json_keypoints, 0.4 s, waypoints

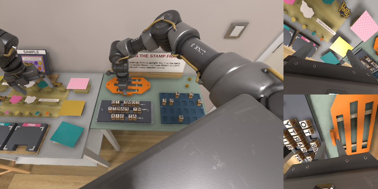R 581 -172 67, -1 0 -100, 86 -50 0, 33. L 701 236 205, 1 0 -100, -10 -100 0, 110. Base. Head -28 55. Camera 114 -35 716, 50 -27 -82, -47 -88 0
{"right": {"points": [581.2, -171.6, 187.1, 557.9, -158.4, 67.2, 603.3, -184.8, 67.0]}, "left": {"points": [700.3, 236.0, 325.3, 694.6, 171.4, 205.2, 707.3, 300.7, 205.4]}, "base": [0.0, 0.0, 0.000], "head": [-0.495, 0.968]}

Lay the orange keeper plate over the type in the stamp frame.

{"right": {"points": [586.6, -178.1, 186.7, 563.7, -165.1, 66.7, 609.1, -191.6, 66.7]}, "left": {"points": [700.1, 236.4, 325.2, 694.5, 171.8, 205.1, 707.2, 301.1, 205.3]}}
